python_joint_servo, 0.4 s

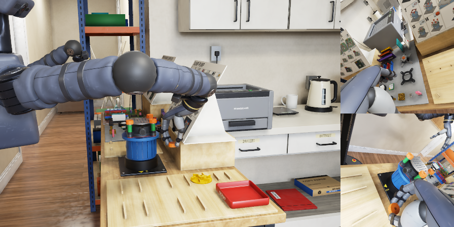R joints 108 57 -117 87 141 -74 -88, 496 -269 139, -2 4 -100, -26 97 4, 19, tips 15 30 124, 24 64 125, 6 63 125, -10 43 56, -22 42 51. L joints 66 71 -41 126 70 -91 47, 471 305 240, 0 0 -100, -100 0 0, 96, tips 15 12 123, 21 -106 124, 4 -106 125, -13 -107 122, -28 -104 102. Torso joints 635. Base. Camera -62 -1149 446, 52 83 -20, 85 -53 -1
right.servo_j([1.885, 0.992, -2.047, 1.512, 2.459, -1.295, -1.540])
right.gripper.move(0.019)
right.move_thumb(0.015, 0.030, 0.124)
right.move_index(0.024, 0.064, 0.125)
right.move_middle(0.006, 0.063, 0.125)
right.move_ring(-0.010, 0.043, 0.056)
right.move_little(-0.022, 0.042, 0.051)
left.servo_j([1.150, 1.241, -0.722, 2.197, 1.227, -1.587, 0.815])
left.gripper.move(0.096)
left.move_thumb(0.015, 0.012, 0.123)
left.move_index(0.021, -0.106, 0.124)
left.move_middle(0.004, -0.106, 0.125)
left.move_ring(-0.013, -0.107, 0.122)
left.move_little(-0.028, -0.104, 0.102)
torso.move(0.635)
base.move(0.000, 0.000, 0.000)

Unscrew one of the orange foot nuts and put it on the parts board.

right.servo_j([1.778, 1.143, -2.124, 1.677, 2.295, -0.786, -1.152])
right.gripper.move(0.004)
right.move_thumb(0.016, 0.040, 0.121)
right.move_index(0.023, 0.059, 0.124)
right.move_middle(0.006, 0.058, 0.123)
right.move_little(-0.021, 0.042, 0.051)
left.servo_j([1.149, 1.242, -0.722, 2.197, 1.226, -1.586, 0.815])
